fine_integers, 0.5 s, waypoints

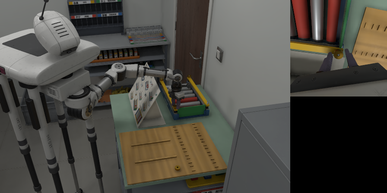R 487 583 111, 0 0 -100, 92 -39 0, 40. Base. Camera 1199 -785 1169, -48 69 -54, 83 56 -2
48680,58256,11064,-26179,-17352,34,3998,0,0,0

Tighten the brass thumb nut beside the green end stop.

48685,58290,10993,-13689,-28259,27,3998,0,2,0
